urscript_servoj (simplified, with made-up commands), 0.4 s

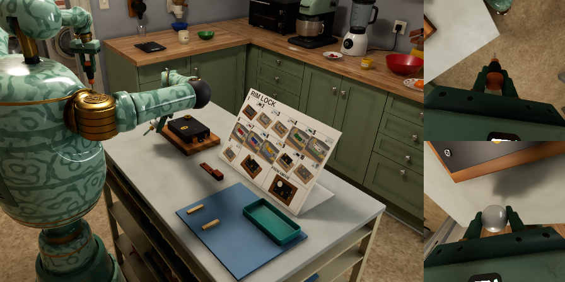R joints 92 22 -102 84 -95 79 -123, 469 -32 100, -17 30 -94, -40 -89 -21, 50. L joints -47 126 58 102 144 -104 -81, 454 313 274, 0 -1 -100, -43 90 0, 28. Torso joints 388. Base. Camera -457 -935 797, 71 48 -52, 56 -83 0
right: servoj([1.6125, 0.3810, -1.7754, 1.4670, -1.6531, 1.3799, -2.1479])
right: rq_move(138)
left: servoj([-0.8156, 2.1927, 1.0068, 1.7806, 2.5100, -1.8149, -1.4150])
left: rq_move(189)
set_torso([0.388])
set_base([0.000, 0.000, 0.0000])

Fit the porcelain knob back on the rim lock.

right: servoj([1.7663, 0.3592, -1.8383, 1.4379, -1.9049, 1.2356, -2.2915])
right: rq_move(161)
left: servoj([-0.8147, 2.1925, 1.0068, 1.7811, 2.5105, -1.8154, -1.4143])
left: rq_move(255)
set_base([0.000, 0.000, 0.0006])
